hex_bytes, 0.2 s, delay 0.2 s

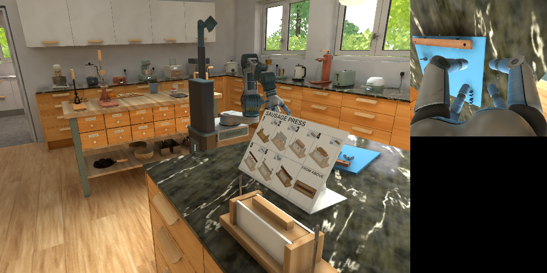R 393 426 1455, 20 91 -36, 6 35 93, 68, tips 0 -43 158, 43 0 157, 0 44 157, -43 0 157. Base. Camera 553, -1 32 95, 100 3 0

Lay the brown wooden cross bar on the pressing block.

7306549337C682980993D800800800800800800800800800800800800800800800
